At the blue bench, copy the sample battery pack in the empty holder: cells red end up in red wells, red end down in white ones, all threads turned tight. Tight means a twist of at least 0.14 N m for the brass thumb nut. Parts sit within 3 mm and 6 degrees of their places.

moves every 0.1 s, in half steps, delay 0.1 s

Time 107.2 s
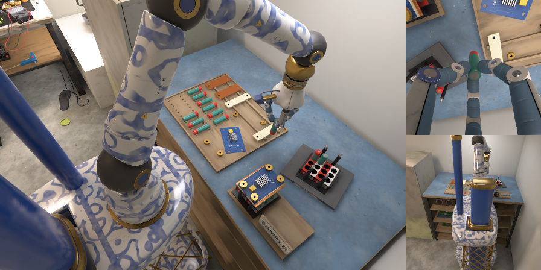C552 R563644374498600501523499597014t500487646i513507646m486508646e492547354

R597500443499522499500e565542505
R595500445499522499500e568546502
R593504448501522499500e569548492
R580520452501518499500e565550488
R562540462501514499500
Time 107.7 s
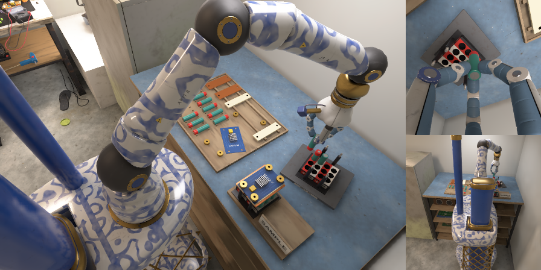C552 R586644360498600502541499591014t500487646i513508646m486508646e511559354

R534552483500508497500
R510556496
R499550501
R499538501
R500520500i492496497m508497497
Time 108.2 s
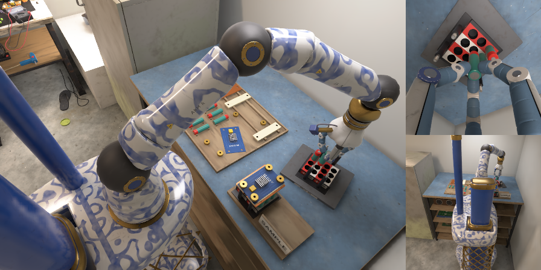C552 R597657354499600502549499587014t500487646i513508646m486508646e520568353

hold
hold
hold
R496498501503500497500
R492498500503500494500
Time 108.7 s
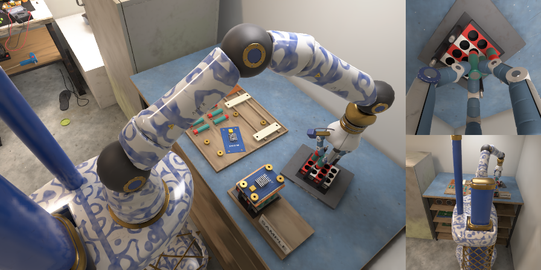C552 R597660354499600502548499587014t500487646i513508647m486508647e521569354

R494500500
hold
R500508500
R500514500
R500522500t500504499i491496496m509496496
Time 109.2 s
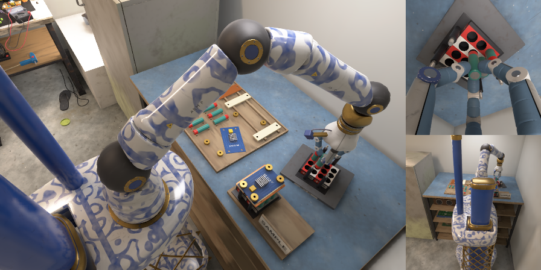C552 R596661354502600503548496587014t500487646i513508647m486508647e519567354

R500528500
R500518500
R500506500
hold
hold
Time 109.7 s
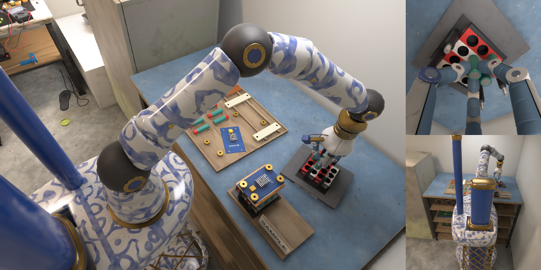C552 R596666354502600503548496587014t500487647i513508647m486508647e521569354

Rt500503498i493497496m506498497
Rt500501499i498499499m502499499
Rt500499500i501500500m499500500
Rt500499500i501501500m499501500
Rt500498500i501501500m499501500
Rt500497500i502501500m498501500
Rt500496500i503502500m497502500
Rt500496500m498501500
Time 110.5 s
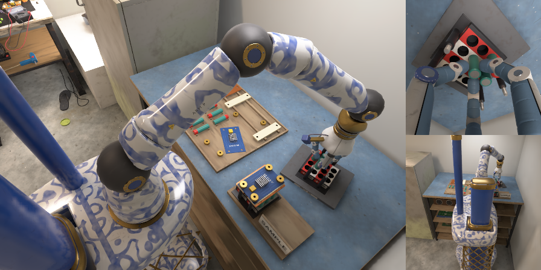C552 R596666354502600503548496587019t500484647i515509647m484510647e521569354

Ri501501500m500500499
Rm501499500
hold
R500498500
R500494500t500497500i502501500m498501500
R497470500m497502500
R492448506500498500500
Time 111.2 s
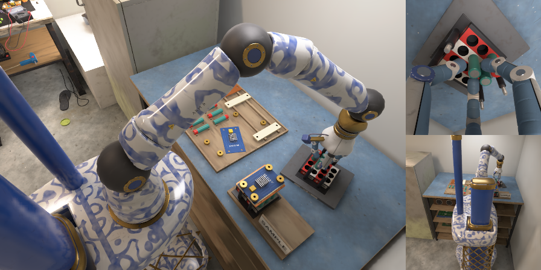C552 R596665354502600503548496587024t500480647i517510647m483510647e520569354

R468452530500488500500e465468513
R440470553499478501500
R423486568499474501500
R419494572499474501500
R419498572499472501500
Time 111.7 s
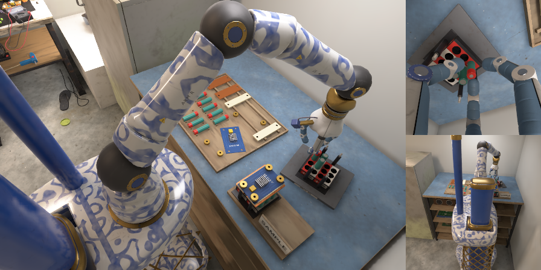C552 R585656364502600503536497593030t500477647i519511647m480512647e510559357

R418500573499472501500
R419500572499472501500e448478519
R419500572499472501500e449482518
R420500573500472500500e454484513
R419498572500474500500e455486512
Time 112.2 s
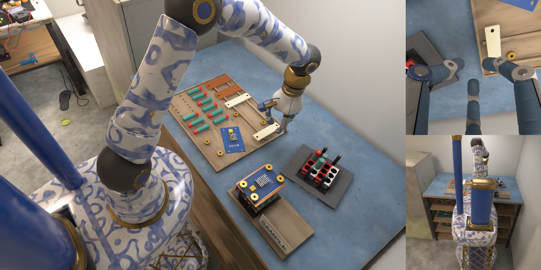C552 R563656384501600502511498599030t500477647i519511647m480512647e495552361

R419498572499472501500
R419498572499472501500
R420500570499474501500
R420500573499472501500
R419500575500472500500
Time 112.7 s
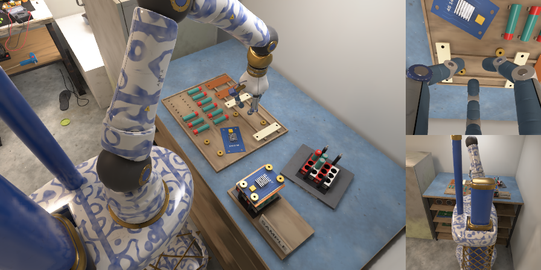C552 R541656404501600501485499599030t500477647i519511647m480512647e483549365

R419500572501474501500
R420498570500472500500e466508523
R422500572499472501500e466512526
R420506573499472501500e472514529
R425518566500472500500e478518531
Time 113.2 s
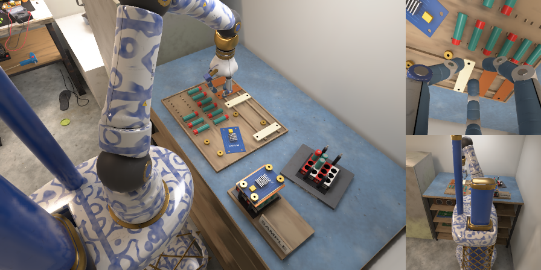C552 R519655425500600500459500591030t500477647i519511647m480512647e474551370

R441542552501478501500e486526534
R461566535501488501500
R482574519
R494568506
R499540499
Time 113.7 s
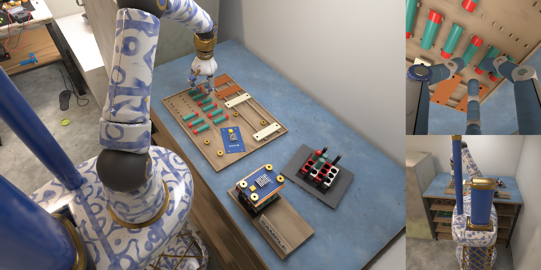C552 R505667437500600500445500584030t500477647i519511647m480512647e471558380

R501514499
R501500499
hold
R501502499
R501516499
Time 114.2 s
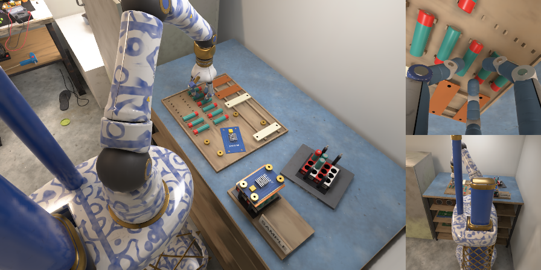C552 R505674437500600500445500584030t500477647i519511647m480512647e472561382

R503530497
R503532497
R500528500
R499516499
R500506500
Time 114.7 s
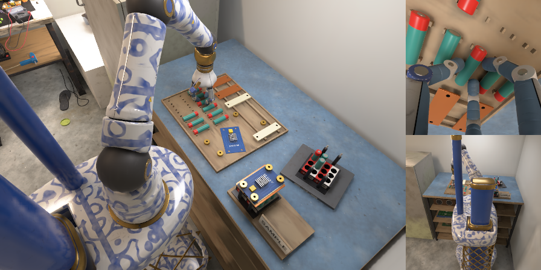C552 R506680437500600500445500584030t500477647i519511647m480512647e474564385

R500502500i501500500
Ri497498500m502499501
Ri495497500m504498500
Rm504498500
Ri495497500m505497500
Ri495497500m504497500
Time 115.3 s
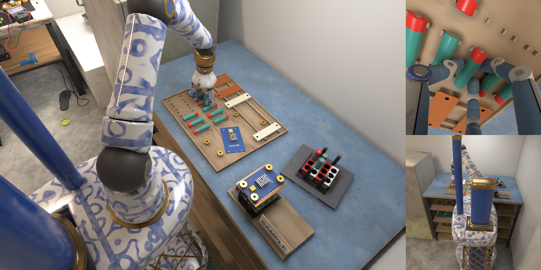C552 R506681437500600500445500584025t500477647i516510647m483510647e474564385

Ri495497500m500499500
Ri494496499
Ri494496499
Ri494496499
Ri494496499
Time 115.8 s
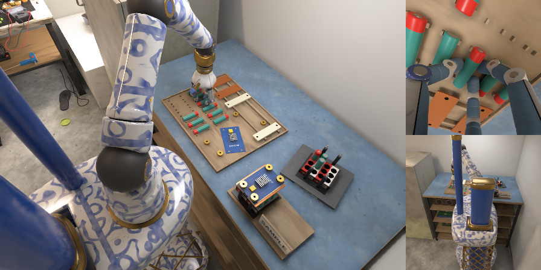C552 R505681437500600500445500584021t500476647i511507648m485508647e474564385

Ri494495499
Rt500503499i496497498m502499499
Rt500504499i495496497m504498499
hold
hold
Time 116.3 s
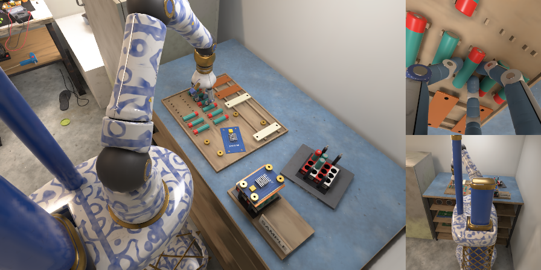C552 R505681437500600500445500584018t500476647i509507648m486508646e474564385

Rm501499499
hold
R503496500
R501468499
R497438500
R483434497496500507500
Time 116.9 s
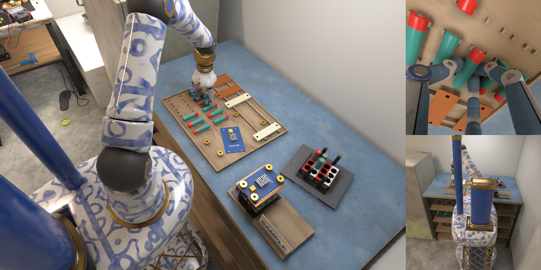C552 R506678437500600500445500584016t500476647i507507647m488507646e473563383

R467450499489500514500t500504498i498495498m500499500
R453472499483500523500
R441488498481500529500e506522520
R436498497479500533500
R435502498479500533500
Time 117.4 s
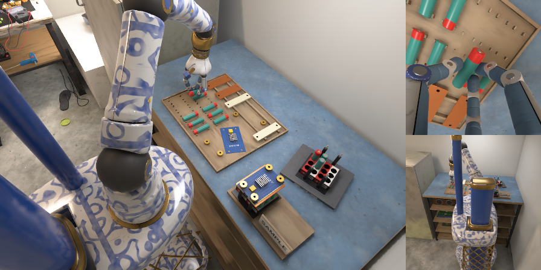C552 R497667436487599492445500584016t500476647i507506647m488507646e473561382

R433502497479500533500
R432502498479500533500
R431502500478502534500
R432502498478502534500
R433502497479500533500
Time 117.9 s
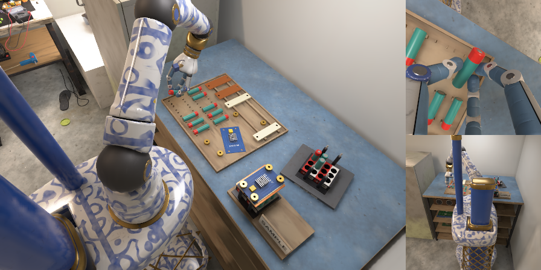C552 R476667435457586472446500584016t500476647i507506647m488507646e476570389

R433504497479500533500
R439512497479500533500
R449520498482502530500
R466534498488502519500
R480544497496500507500
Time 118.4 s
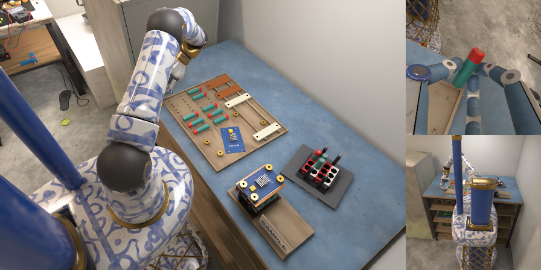C552 R458669434435563458446500584016t500476647i507506647m488507646e480584396

R490532499
hold
hold
hold
R501508504
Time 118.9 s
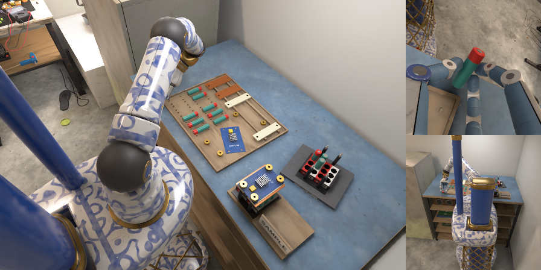C552 R456675434433560457446500584016t500476647i507506647m488507646e480589398

R503516506
R507514507
R511504508
R511500508499500499500
R510498507496500499500
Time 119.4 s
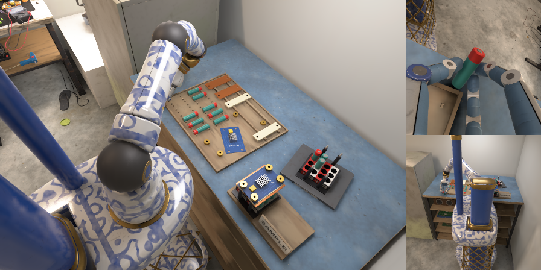C552 R457678436433560457446500584016t500476647i507506647m488507646e481593399

R509498506494500500500
R510500507494502500500i497497498
R511500508494500500500
R511502508494500500500
R509502508496500499500
